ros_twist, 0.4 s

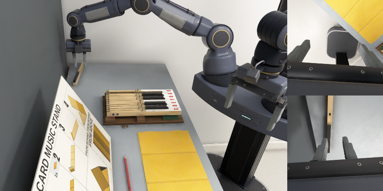R 434 -682 864, -1 0 -100, -84 54 1, 32. L 428 144 1057, 0 0 -100, 0 -100 0, 110. Base. Camera 1021 337 1444, -60 -59 -54, -73 68 7

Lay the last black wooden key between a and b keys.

right_twist: {linear: {x: 0.014, y: -0.041, z: -0.061}, angular: {x: 0.02, y: 0.01, z: -0.37}}
right_gripper: {position: 0.032}
left_twist: {linear: {x: 0.000, y: 0.000, z: 0.000}, angular: {x: 0.00, y: 0.00, z: 0.00}}
left_gripper: {position: 0.110}
cmd_vel: {linear: {x: 0.000, y: 0.000}, angular: {z: 0.000}}
